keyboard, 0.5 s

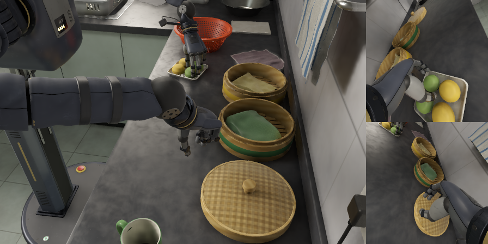R 29 496 527, 0 100 0, 67 0 74, 33, tips 15 23 124, 24 70 125, 7 71 125, -10 40 66, -21 39 60. L 35 614 1096, 0 100 0, -33 0 94, 64, tips 15 -7 124, 24 -86 126, 6 -87 125, -10 -40 66, -22 -39 59. Base. Camera 648, 0 63 78, 100 0 0

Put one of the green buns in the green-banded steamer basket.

L> f6 x10 thumb 0 -8 0 index 0 6 0 middle 0 8 0
